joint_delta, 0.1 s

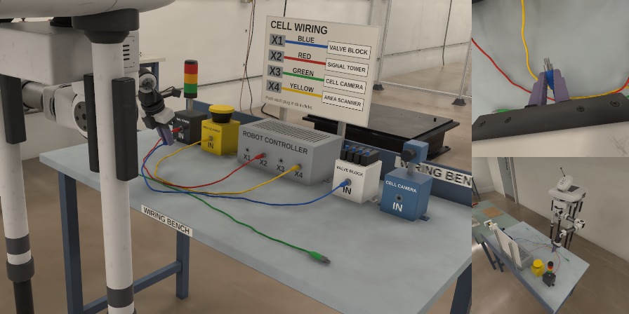R joints -91 88 92 115 -80 -65 -19, 707 231 101, 43 -6 -90, -12 -99 0, 13. Torso joints 689. Base. Camera -467 -768 584, 80 50 -33, 55 -84 5

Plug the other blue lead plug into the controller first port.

R569513500486508499452487 T495 B500500500
